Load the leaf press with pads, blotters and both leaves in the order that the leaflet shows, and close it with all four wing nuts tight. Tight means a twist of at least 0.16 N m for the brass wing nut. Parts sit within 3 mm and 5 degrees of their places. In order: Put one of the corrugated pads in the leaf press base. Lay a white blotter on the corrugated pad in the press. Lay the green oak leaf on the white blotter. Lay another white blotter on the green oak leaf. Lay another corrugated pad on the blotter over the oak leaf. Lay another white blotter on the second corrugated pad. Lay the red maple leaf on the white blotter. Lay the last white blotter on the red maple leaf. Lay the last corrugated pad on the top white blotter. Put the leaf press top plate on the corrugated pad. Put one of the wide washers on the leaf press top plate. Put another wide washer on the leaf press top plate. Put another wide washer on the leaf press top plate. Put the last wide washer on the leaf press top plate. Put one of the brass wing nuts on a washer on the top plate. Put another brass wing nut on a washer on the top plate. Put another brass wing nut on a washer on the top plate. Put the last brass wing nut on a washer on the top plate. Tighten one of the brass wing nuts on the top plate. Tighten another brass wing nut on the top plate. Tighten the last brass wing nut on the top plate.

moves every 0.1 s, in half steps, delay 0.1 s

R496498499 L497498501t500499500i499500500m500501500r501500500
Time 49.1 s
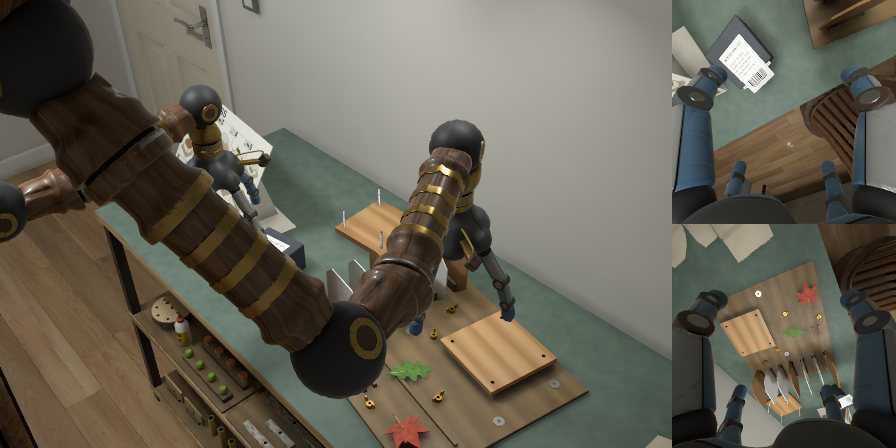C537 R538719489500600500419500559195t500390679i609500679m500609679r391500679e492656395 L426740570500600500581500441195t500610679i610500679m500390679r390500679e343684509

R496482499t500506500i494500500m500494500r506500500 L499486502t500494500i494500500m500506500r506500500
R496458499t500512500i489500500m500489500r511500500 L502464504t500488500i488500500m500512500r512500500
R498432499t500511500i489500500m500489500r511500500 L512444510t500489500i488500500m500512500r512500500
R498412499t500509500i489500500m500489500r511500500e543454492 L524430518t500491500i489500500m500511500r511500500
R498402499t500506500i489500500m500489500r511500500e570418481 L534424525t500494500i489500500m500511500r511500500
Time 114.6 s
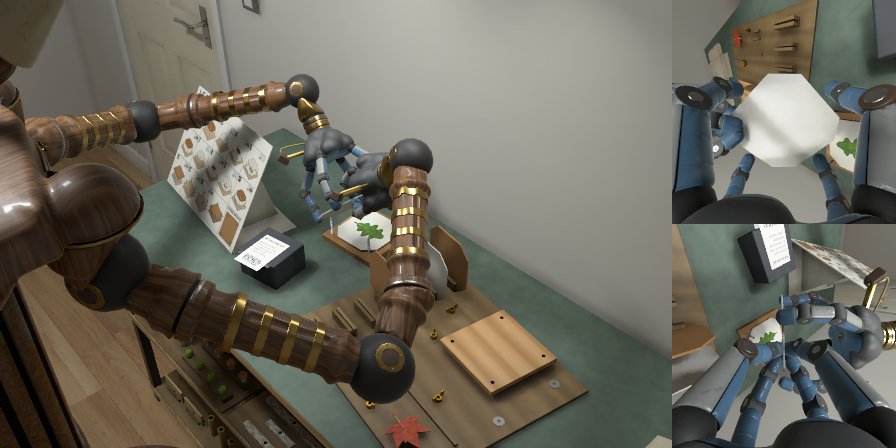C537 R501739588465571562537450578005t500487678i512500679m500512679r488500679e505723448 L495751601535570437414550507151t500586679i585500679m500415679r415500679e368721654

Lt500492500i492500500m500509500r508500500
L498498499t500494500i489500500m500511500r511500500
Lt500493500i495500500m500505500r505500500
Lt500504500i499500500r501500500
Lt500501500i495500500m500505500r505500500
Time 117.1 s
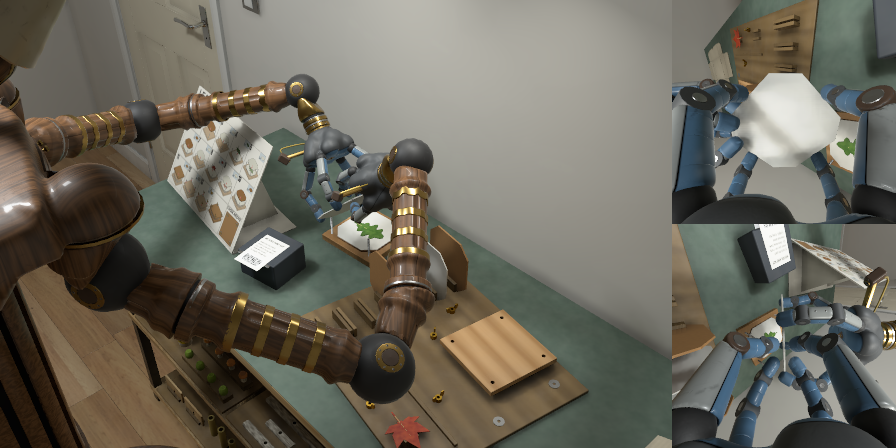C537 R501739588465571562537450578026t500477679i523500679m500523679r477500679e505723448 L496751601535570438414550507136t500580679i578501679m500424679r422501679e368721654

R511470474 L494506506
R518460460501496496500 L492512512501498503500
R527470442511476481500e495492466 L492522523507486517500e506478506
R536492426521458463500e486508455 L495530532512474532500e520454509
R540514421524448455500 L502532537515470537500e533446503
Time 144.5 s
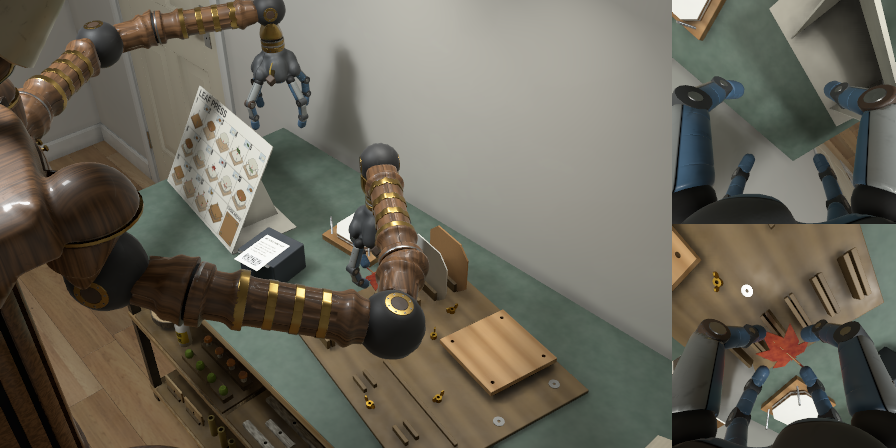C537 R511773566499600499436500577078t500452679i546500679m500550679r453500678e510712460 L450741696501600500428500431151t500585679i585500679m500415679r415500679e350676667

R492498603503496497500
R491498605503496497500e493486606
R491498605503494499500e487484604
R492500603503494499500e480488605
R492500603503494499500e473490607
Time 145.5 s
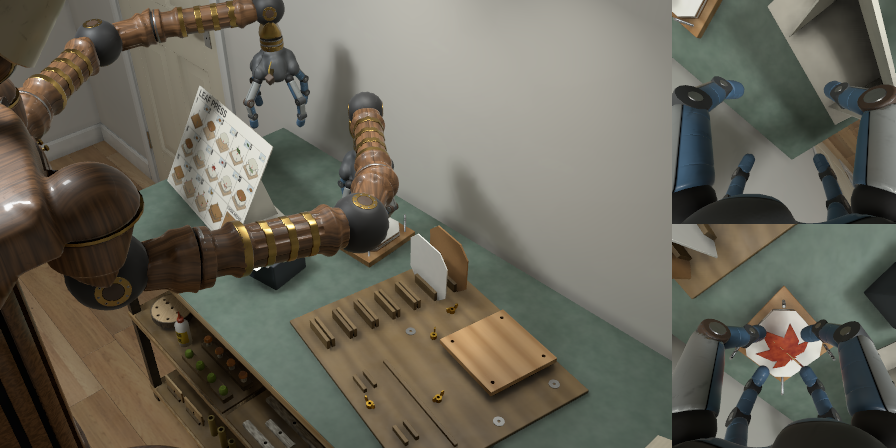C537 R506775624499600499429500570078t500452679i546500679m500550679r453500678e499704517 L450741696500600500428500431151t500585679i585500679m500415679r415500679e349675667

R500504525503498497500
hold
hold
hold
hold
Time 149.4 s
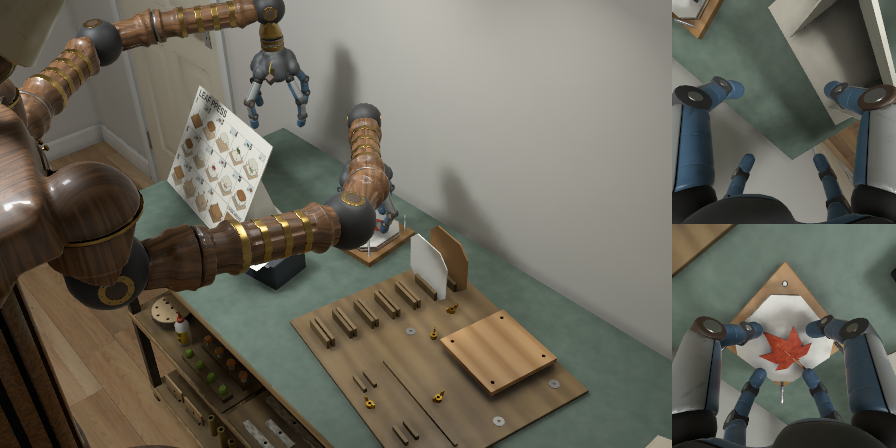C537 R506785629500600500429500570091t500446679i555500679m500556679r446500679e494708525 L450741696500600500428500431151t500585679i585500679m500415679r415500679e349675667

hold
Rm500499500
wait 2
R499502497
R499508497
R499510496
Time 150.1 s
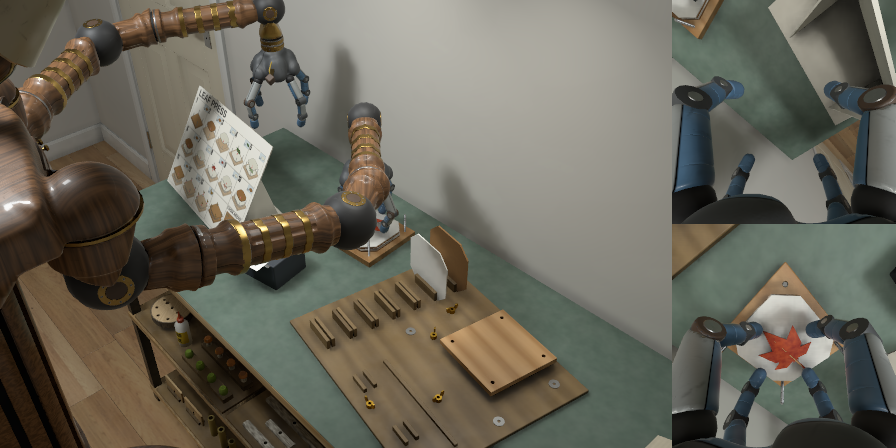C537 R506785629500600500429500570089t500446679i555500679m500555679r446500679e494708525 L450741696500600500428500431151t500585679i585500679m500415679r415500679e349675667

R501510496t500497500i503500500m500502499r497500500
Rt500494500i506500500m500506499r494500500
Rm500507499
R499498497m500507500
hold
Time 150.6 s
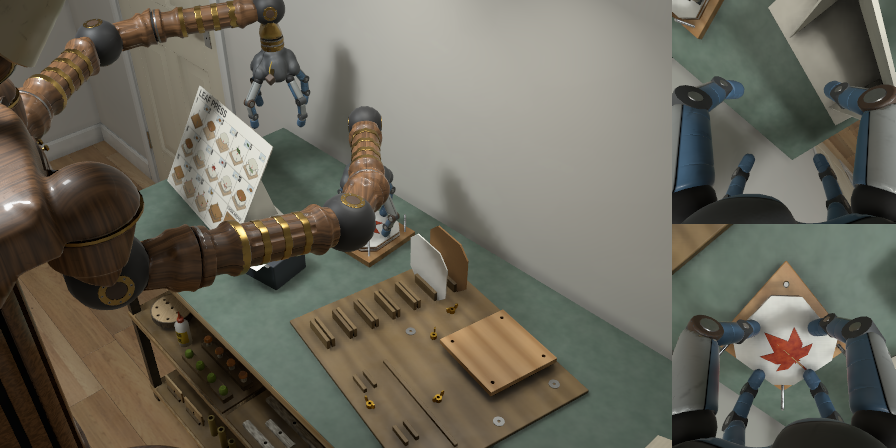C537 R506787629500600500429500570099t500441679i559500679m500559678r441500679e494710525 L450741696500600500428500431151t500585679i585500679m500415679r415500679e349675667

hold
hold
R499496496m499500500
R499494496
R499488497m500499500
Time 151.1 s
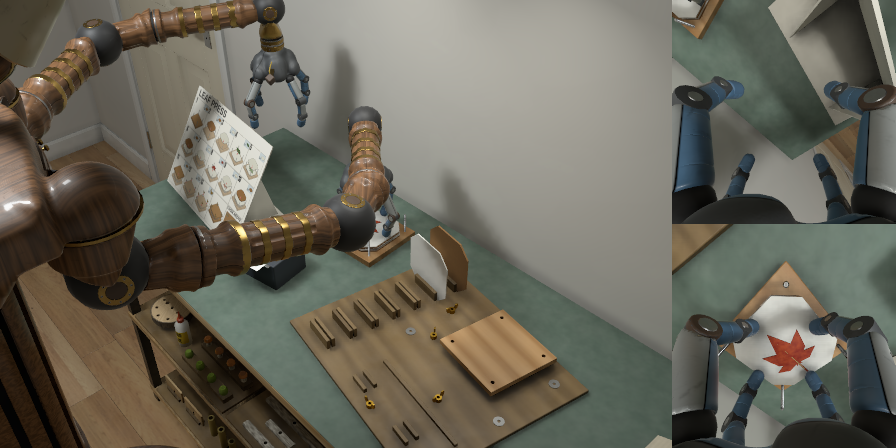C537 R506787629500600500429500570104t500440679i560500679m500563679r440500679e494710525 L450741696500600500428500431151t500585679i585500679m500415679r415500679e349675667

R499484497m500498500
R499486497
hold
hold
hold
R497502501500504500500
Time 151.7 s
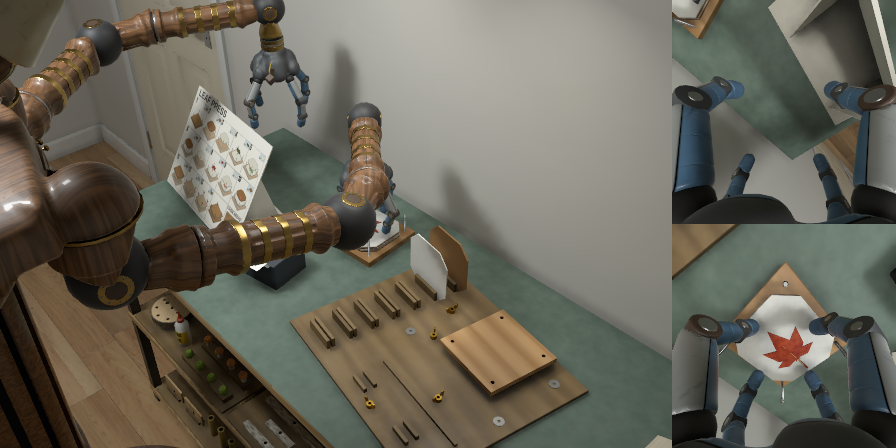C537 R506785629500600500429500570102t500440679i560500679m500562679r440500679e494709525 L450741696500600500428500431151t500585679i585500679m500415679r415500679e349675667

R495506502
R496508501500504500500
R499508497
R499506497
R499504497
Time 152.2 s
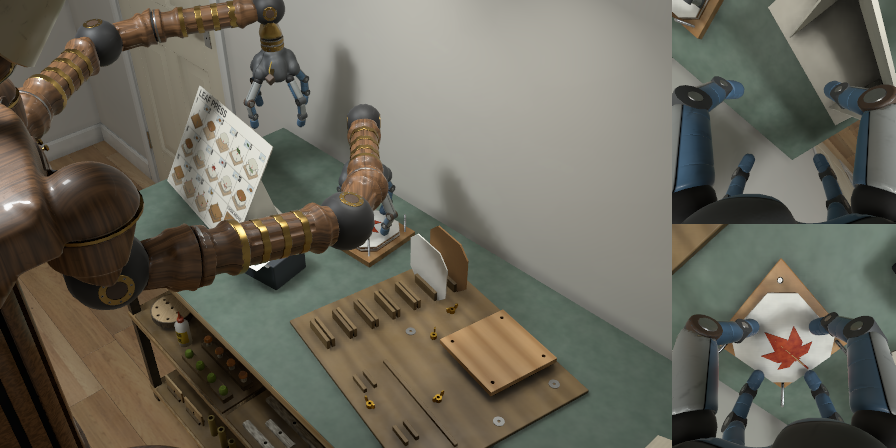C537 R506786630500600500431500572102t500440679i560500679m500561679r440500679e493709526 L450741696500600500428500431151t500585679i585500679m500415679r415500679e349675667

hold
hold
Rm501499500
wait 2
R499498496t500501500i499500500r501500500
R500498494i498500500m500499500
R503498492
R503498491t500501500m500499500r501500500
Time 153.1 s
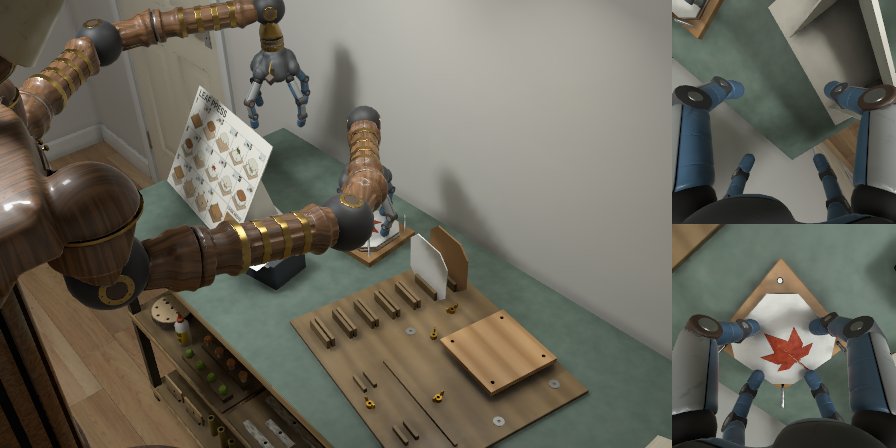C537 R506787630500600500431500572101t500440679i560500679m500561679r440500679e493710525 L450741696500600500428500431151t500585679i585500679m500415679r415500679e349675667

R503498492t500501500i499500500m500498500r501500500
R502498494t500501500i499500500r502500500
R502498494t500501500
Rt500501500i499500500
Rt500501500i499500500m500499500r501500500
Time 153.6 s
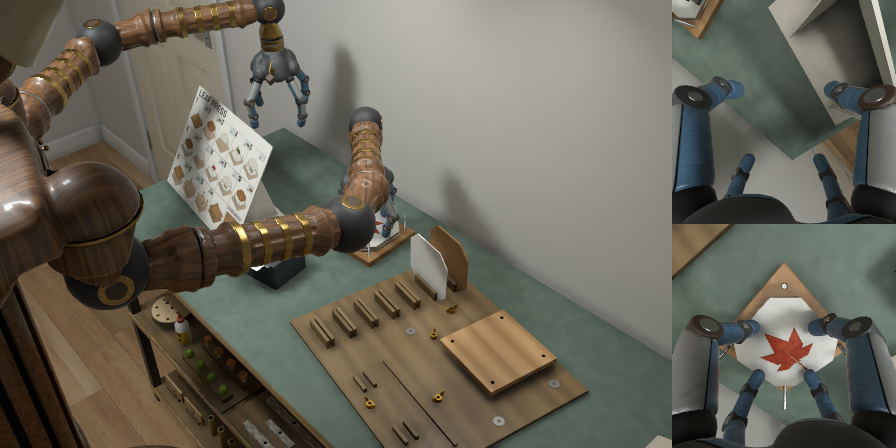C537 R507787628500600500431500572098t500442679i558500679m500559679r442500679e494710524 L450741696500600500428500431151t500585679i585500679m500415679r415500679e349675667

Rt500501500i498500500r501500500
Rt500501500m500499500
Rt500501500m500498500r501500500
R499498497t500501500r501500500
Rt500501500i499500500
Rt500501500r502500500
Rt500501500i499500500m500499500
Rt500501500i499500500
Rt500501500i499500500m500498500
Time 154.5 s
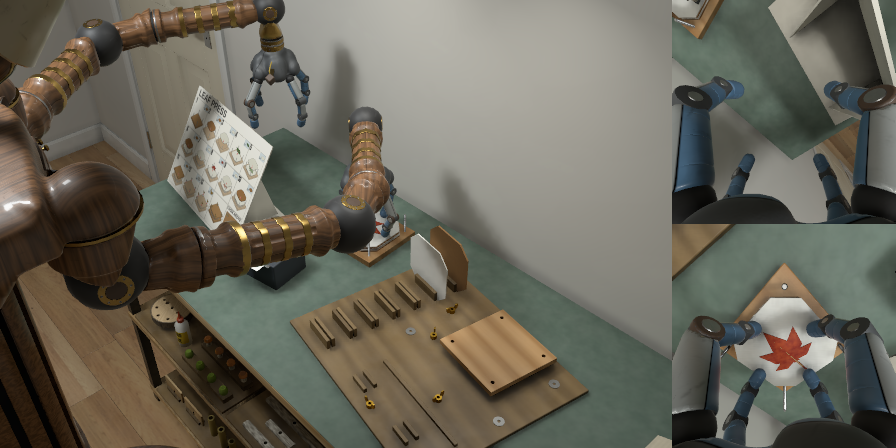C537 R507787628500600500431500572093t500444679i556500679m500557679r445500679e494710524 L450741696500600500428500431151t500585679i585500679m500415679r415500679e349675667

Rt500501500i499500500r501500500
Rt500501500i499500500
Rt500501500i499500500r501500500
Rt500502500i498500500m500497500r502500500
R499498496t500501500m500499500r501500500
R502498494i499500500
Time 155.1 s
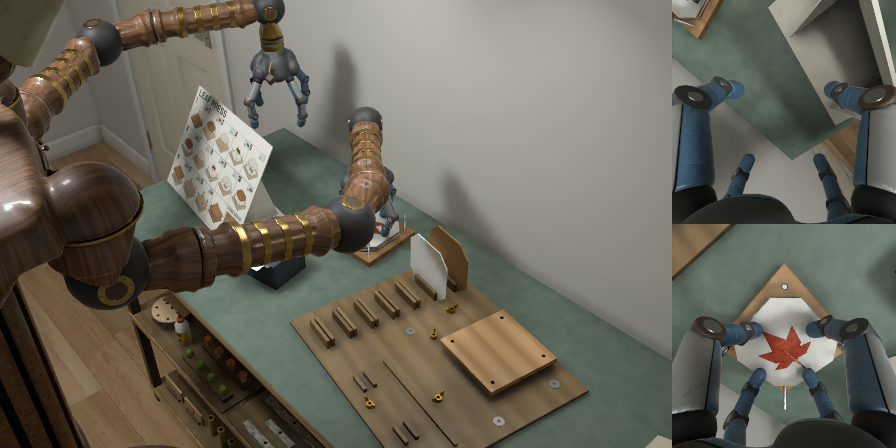C537 R507787628500600500431500572089t500446679i554500679m500555679r446500679e494710524 L450741696500600500428500431151t500585679i585500679m500415679r415500679e349675667

Rm500499500
Rt500501500r501500500
R496498499
R496498501
R495498502
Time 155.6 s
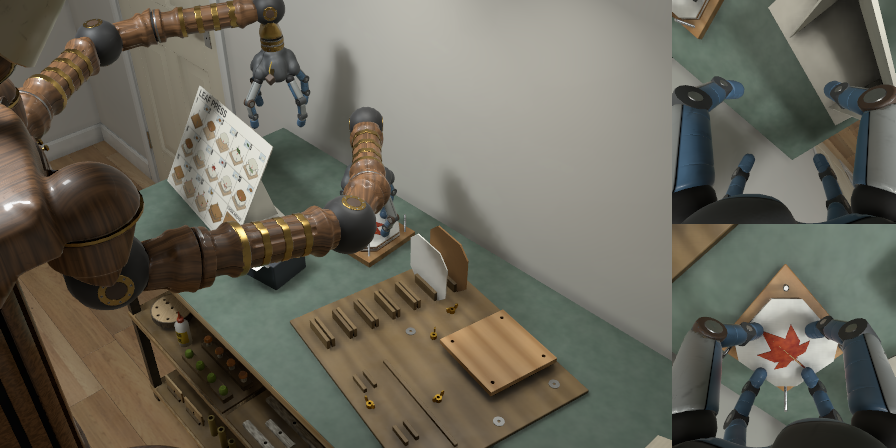C537 R507787628500600500431500572086t500447679i553500679m500553679r447500679e494710524 L450741696500600500428500431151t500585679i585500679m500415679r415500679e349675667

R496494501
R496490499
R499486497
R499488496
hold
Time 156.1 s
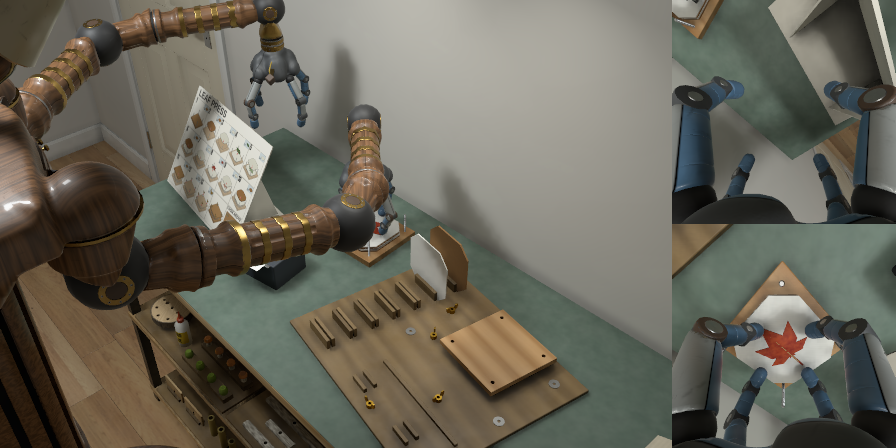C537 R506786629500600500431500572086t500448679i553500679m500553679r447500679e494710525 L450741696500600500428500431151t500585679i585500679m500415679r415500679e349675667

hold
R501502496t500498500i501500500m500501500r499500500e496494505
R502504494t500496500i504500500m500504500r496500500
R504504495t500496500
R501506496
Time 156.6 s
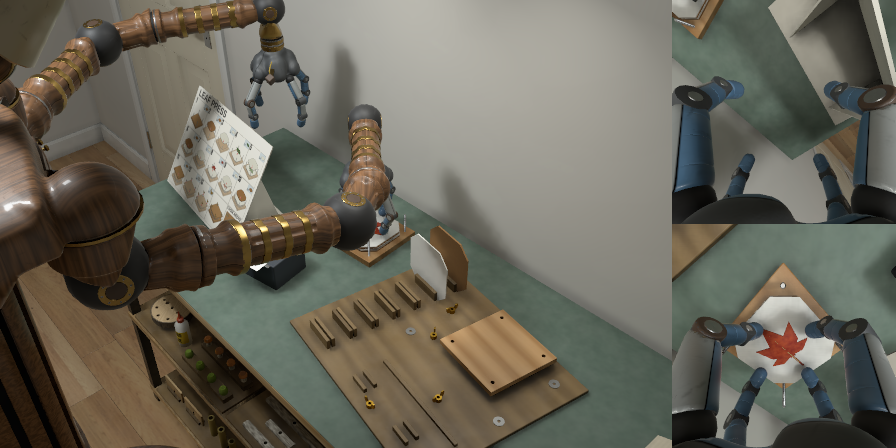C537 R506786629500600500431500572089t500446679i554500679m500554679r446500679e494709524 L450741696500600500428500431151t500585679i585500679m500415679r415500679e349675667

Ri501500500
R499502497
R496500499
R496500501
R495498502
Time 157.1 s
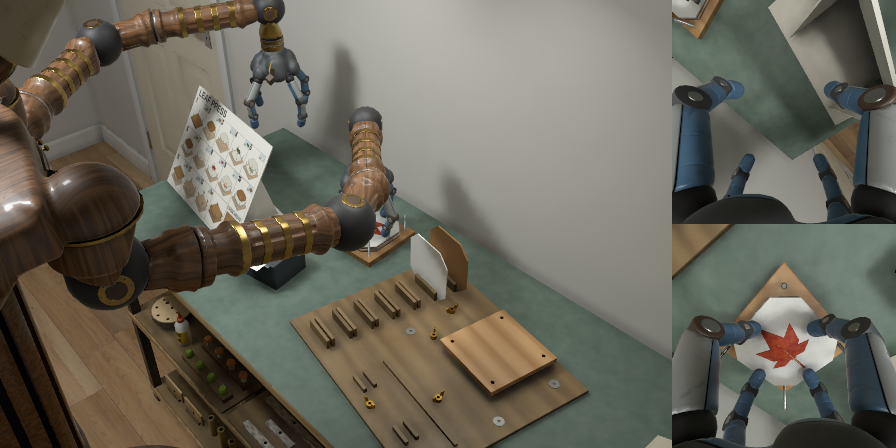C537 R506787629500600500431500572094t500443679i557500679m500557679r443500679e494709525 L450741696500600500428500431151t500585679i585500679m500415679r415500679e349675667

R495498502
hold
hold
R499498496
hold
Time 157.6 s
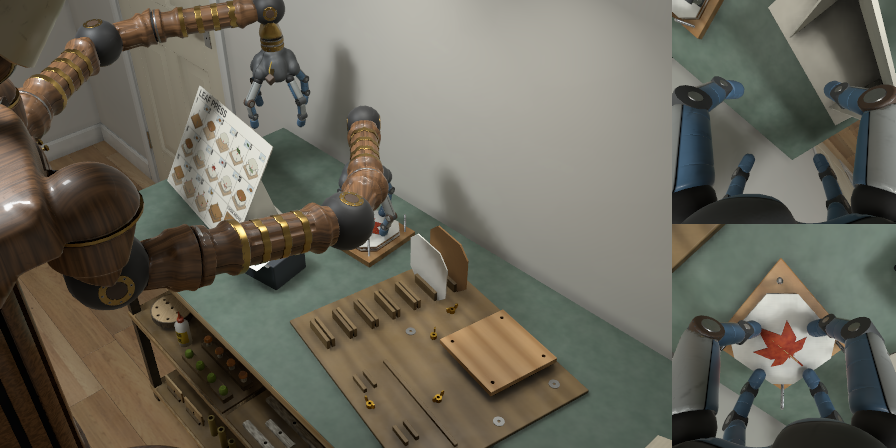C537 R506787630500600500431500572094t500443679i557500679m500557679r444500679e493709526 L450741696500600500428500431151t500585679i585500679m500415679r415500679e349675667

hold
R498498499
R496498501
hold
hold
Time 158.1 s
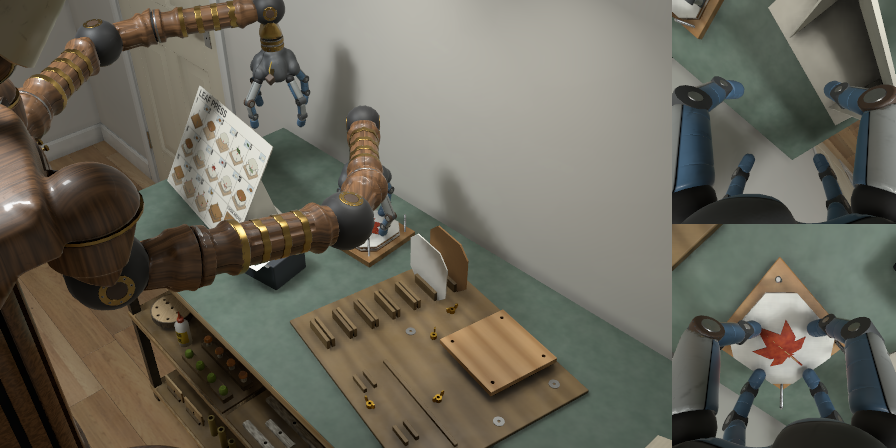C537 R505787630500600500431500572094t500443679i557500679m500557679r444500679e493709526 L450741696500600500428500431151t500585679i585500679m500415679r415500679e349675667

R502498494
R505498493
R503496492
R503494492
R502488494
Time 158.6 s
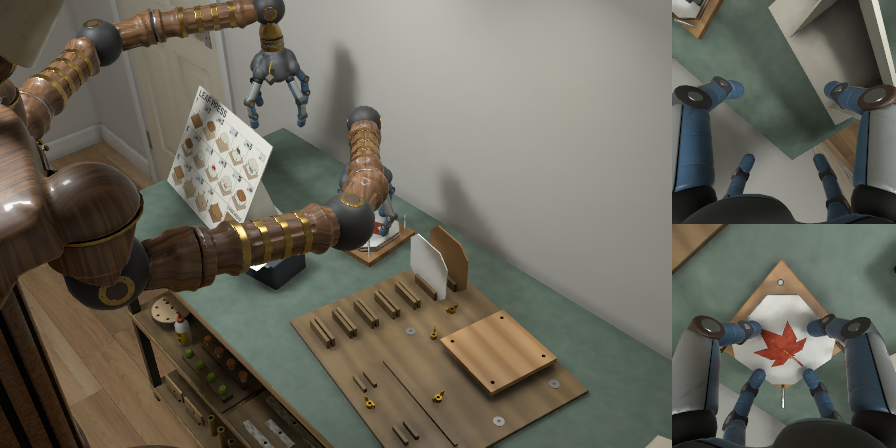C537 R506787629500600500431500572094t500443679i557500679m500557679r444500679e493709525 L450741696500600500428500431151t500585679i585500679m500415679r415500679e349675667

R499484497
hold
R499496497
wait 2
R499502496502500501500
R499508496504500501500
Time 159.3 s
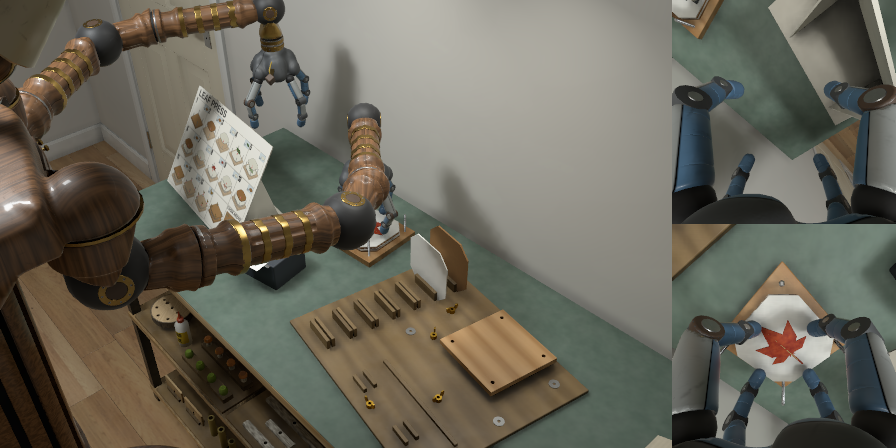C537 R506785629500600500431500572094t500443679i557500679m500557679r444500679e494709525 L450741696500600500428500431151t500585679i585500679m500415679r415500679e349675667

R501508498
R499506497
R496504499
R496500501
R495498502
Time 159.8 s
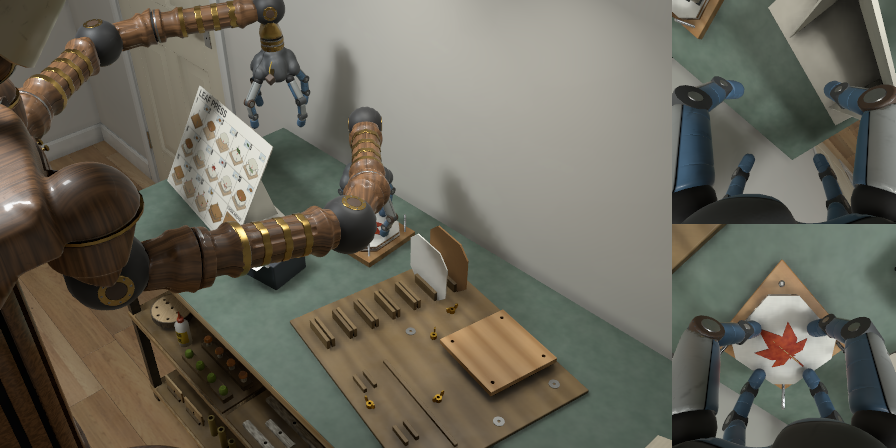C537 R506787629499600501431499572094t500443679i557500679m500557679r444500679e494710524 L450741696500600500428500431151t500585679i585500679m500415679r415500679e349675667

R496500501
hold
R499498497
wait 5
R496498499
hold
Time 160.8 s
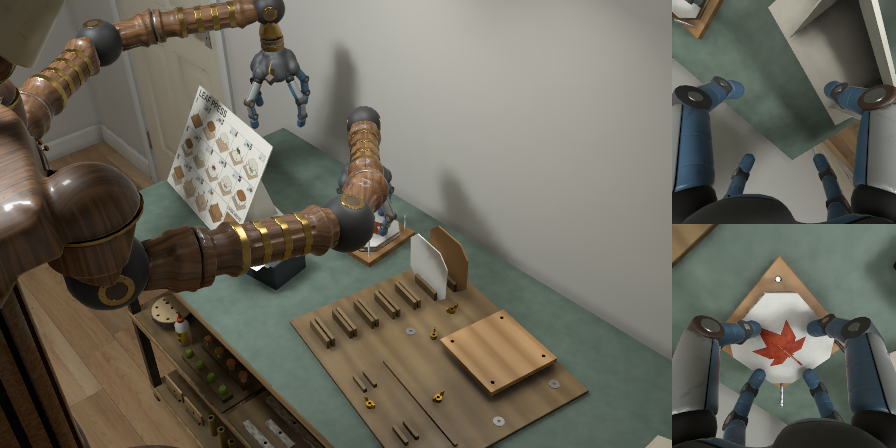C537 R505787630499600501431499572094t500443679i557500679m500557679r444500679e493710525 L450741696500600500428500431151t500585679i585500679m500415679r415500679e349675667

R496498501
R496498501
hold
hold
hold
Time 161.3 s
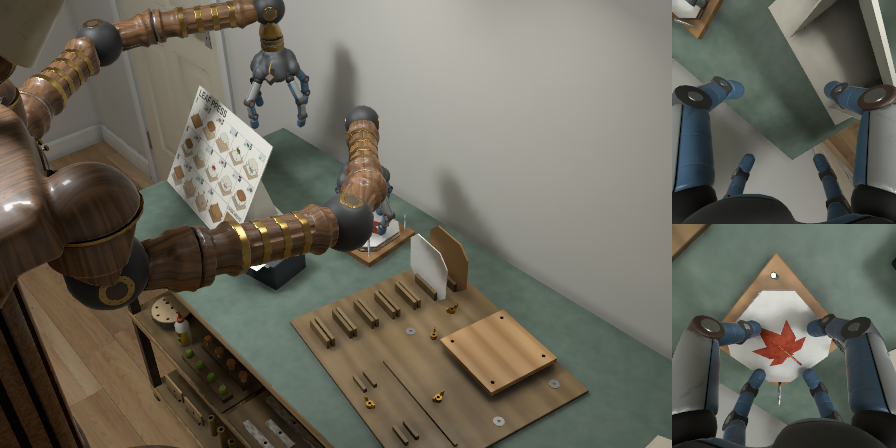C537 R504787631499600501431499572094t500443679i557500679m500557679r444500679e493710526 L450741696500600500428500431151t500585679i585500679m500415679r415500679e349675667

hold
R505498493
R508498490498500499500
R508498488
R507498487
R507498487
R505498491
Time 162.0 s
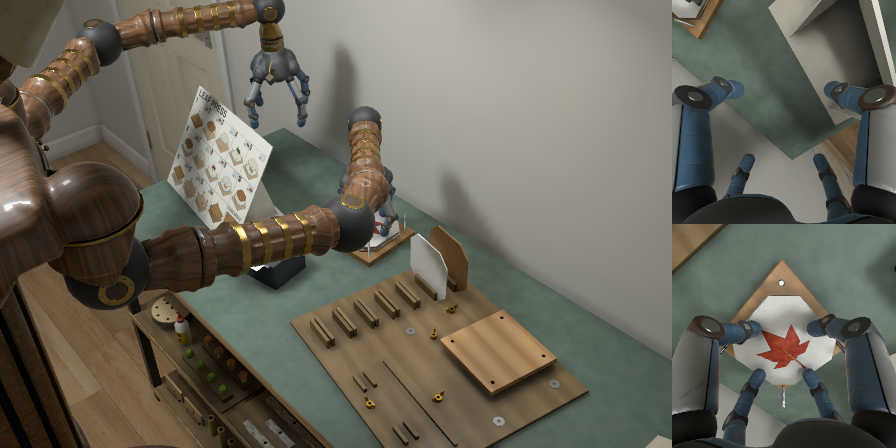C537 R506787629500600500431500572094t500443679i557500679m500557679r444500679e494710524 L450741696500600500428500431151t500585679i585500679m500415679r415500679e349675667

R502498494
R501498496
hold
R499498496
hold
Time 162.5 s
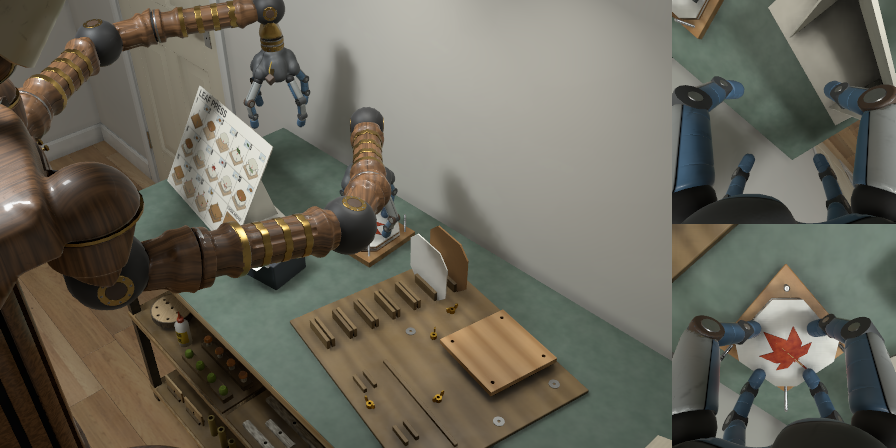C537 R507787628500600500431500572094t500443679i557500679m500557679r444500679e494710524 L450741696500600500428500431151t500585679i585500679m500415679r415500679e349675667

hold
hold
R498498499 L506474483495508496500
R496496501 L513452464489516494500
R496492501 L523440440486522491500
R496486499 L531440422483528488500e521490495
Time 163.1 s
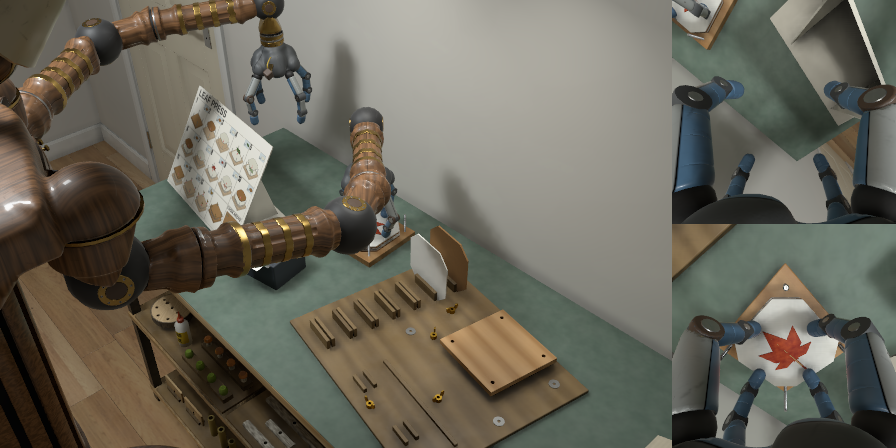C537 R507787628500600500431500572094t500443679i557500679m500557679r444500679e494710524 L452736692502600496424499435151t500585679i585500679m500415679r415500679e349674667

R499468497 L537448411482530485500
R501450496500498500500t500503500i497500500m500498500r502500500e502472505 L541458406482530485500
R508438482508494503500t500508500i492500500m500492500r508500500e521474476 L541472402483528483500
R518432466514490507500t500512500i488500500m500489500r511500500e535484442 L541480400483528481500
R526436450518486510500t500512500i488500500m500489500r511500500 L543488396483528481500
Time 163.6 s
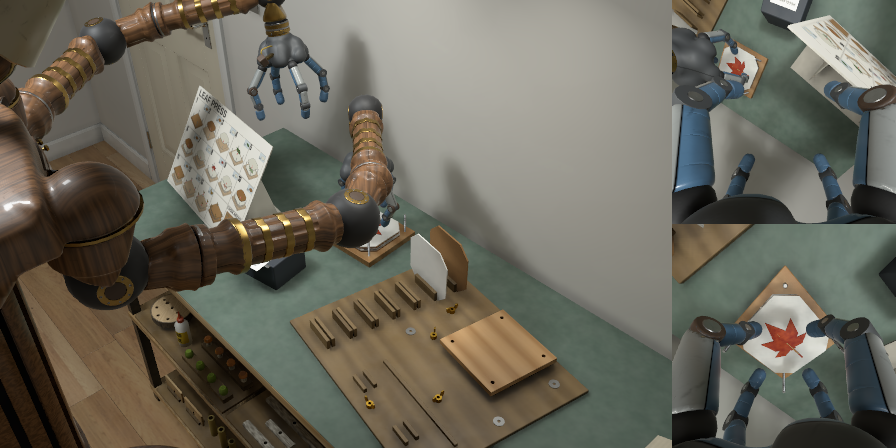C537 R507777628499600502429498571088t500447679i554500679m500555679r446500679e497705521 L463724669512597479409502458151t500585679i585500679m500415679r415500679e352675666

R531440443518486510500t500512500i488500500m500489500r511500500 L545492395484528480500e534540493
R535450436518486510500t500512500i488500500m500489500r511500500 L544502399484528480500e528542493
R538458435518486508500t500512500i488500500m500488500r511500500 L541508402485526478500
R539466431518488508500t500512500i488500500m500488500r512500500 L541516400485526476500
R540470429518488508500t500511500i487500500m500488500r512500500e516518417 L541520402485526476500e531562485
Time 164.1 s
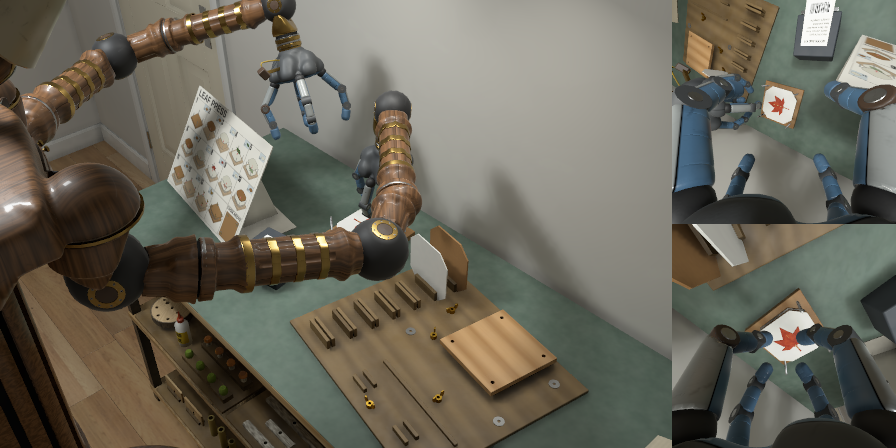C537 R516762613490598519422481559052t500466679i536500679m500537679r463500679e507706497 L475723641522590461403516482151t500585679i585500679m500415679r415500679e358685665

R540474429518488508500t500505500i494500500m500489500r511500500e511518419 L540530404488524475500e529564485
R540480427519486507500t500504500i494500500m500495500r505500500e506524422 L539538406488524473500e526574479
R540484427519486507500t500502499i497500499m500498499r501500499e499528423 L537550413486522472500e522582478
R540486427519488507500t500502499i497500499r500500499e495530428 L533558423488522473500
R540492427520488505500t500501500m500498500r502500500e492532432 L522558442491516478500
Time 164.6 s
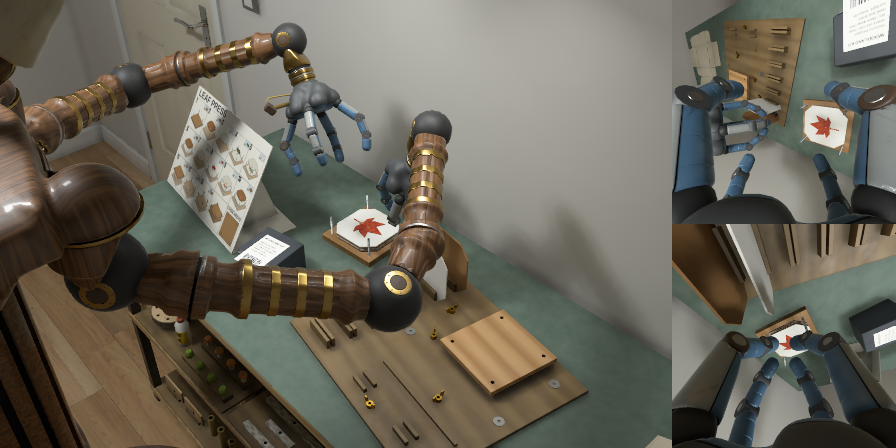C537 R527756594481592534417466544029t500477679i524500679m500525679r475500679e510712472 L487732615531578445408538502151t500585679i585500679m500414679r415500679e364703661

R540494427520488505500i499500500e488534437 L513546464493510483500
R538496427520488505500e486532442 L504524482497506490500
R538500427520490505500e484532448
R540504427520490503500e482532454
R540510427520488503500t500499500e480532459 L497500501
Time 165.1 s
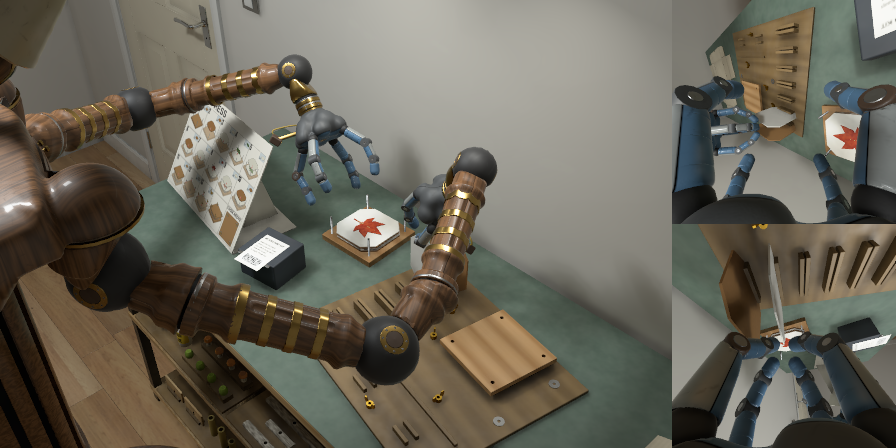C537 R538755575473583548415456528026t500478679i523500679m500523679r477500679e507721453 L491741605535571439414550509151t500585679i585500679m500415679r415500679e365715657

R540516429520490503500e480532466
R535524436520490503500e480532472
R525526452516492501500
R515526469511494500500 L496498501
R505516487504498499500
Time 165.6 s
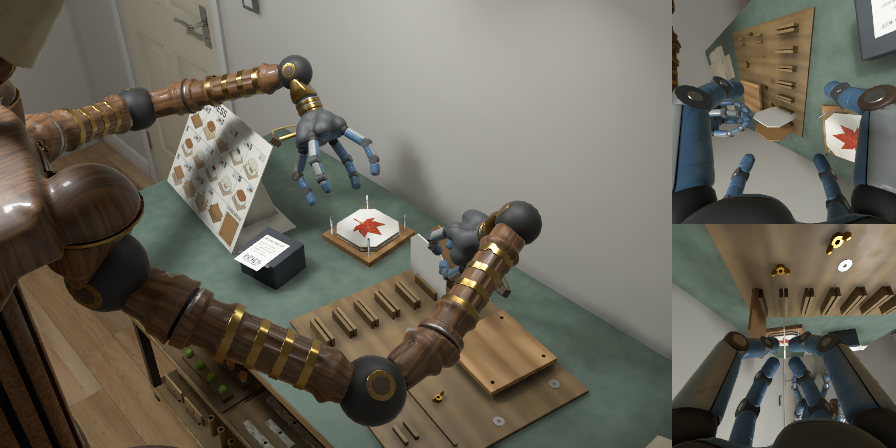C537 R548760558466572560414450510027t500477679i523500679m500523679r477500679e501730442 L492742605535571439414550509151t500585679i585500679m500414679r415500679e365715657

R499502497
hold
hold
hold
hold
hold
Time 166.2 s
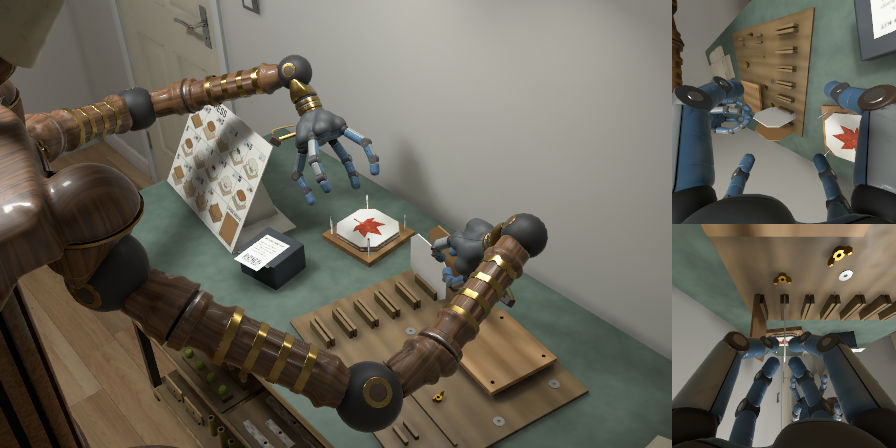C537 R549762556465571561414450509027t500477679i523500679m500523679r477500679e500732441 L491742606535571439414550509151t500585679i585500679m500414679r415500679e365715657

R495498502 L495498502
L494500504
R495496502
hold
hold
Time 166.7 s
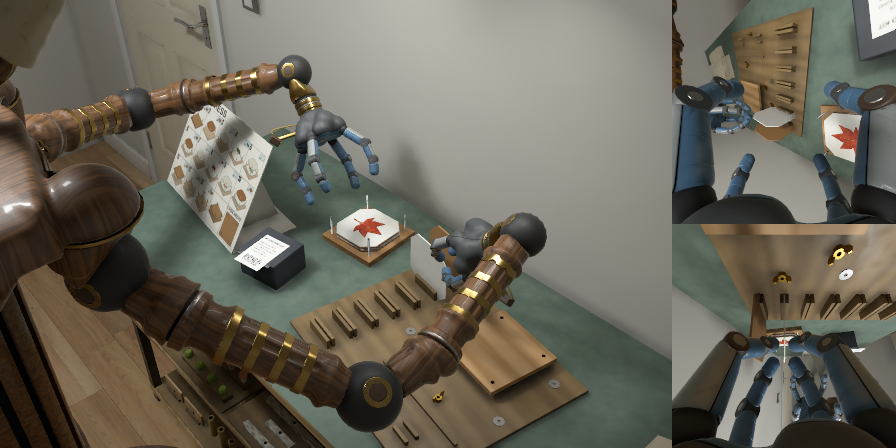C537 R549762557465571561414450509027t500477679i523500679m500523679r477500679e500732442 L491742606535571439414550509151t500585679i585500679m500415679r415500679e365715657

R485510520500498500500
R474522539
R473528541 L497498501
R481524529
R488516517
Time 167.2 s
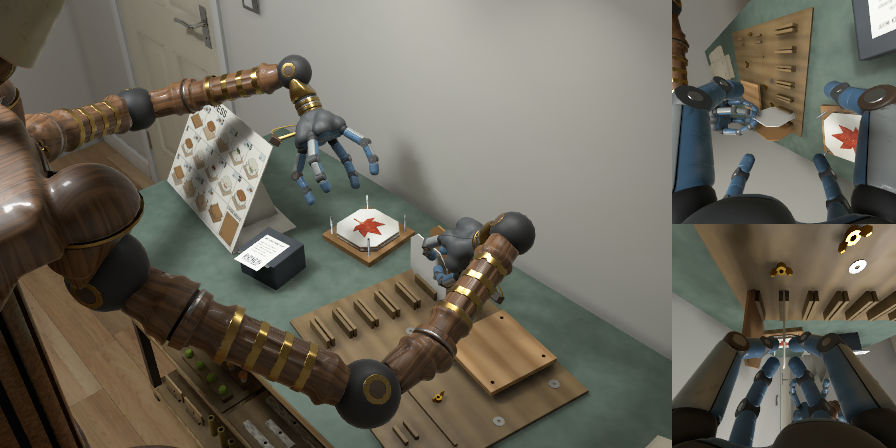C537 R545767564464571561414450508027t500477679i523500679m500523679r477500679e499735445 L491742606535571439414550509151t500585679i585500679m500414679r415500679e365715657

R490510509t500503500i497500500m500497500r503500500
R492506506t500505500i495500500m500495500r505500500
Rt500505500m500495500r505500500
R497498501t500505500i495500500m500495500r505500500
Rt500505500i495500500m500495500r505500500
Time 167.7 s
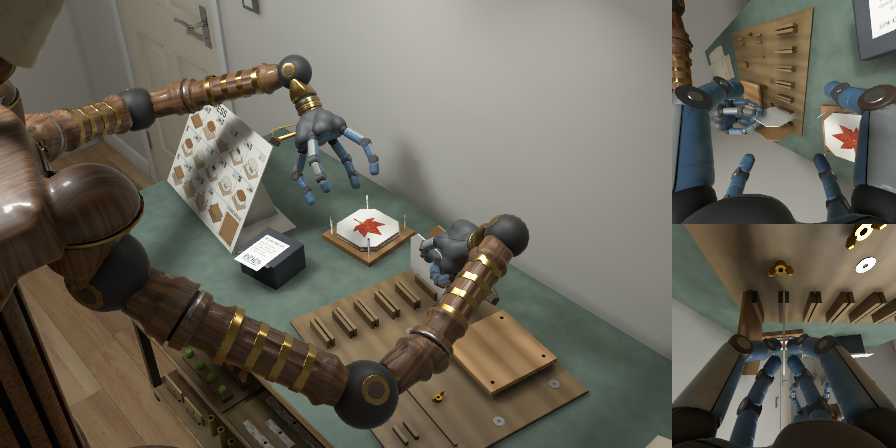C537 R544769566464571561414450508017t500482679i518500679m500519679r481500679e499737447 L491742606535571439414550509151t500585679i585500679m500415679r415500679e365715657

Rt500505500i495500500m500494500r505500500
Rt500505500i494500500m500494500r506500500
Rt500505500i494500500m500494500r506500500
Rt500502499i497500499m500497499r503500499
Rt500504496i493499495m499493495r506500495
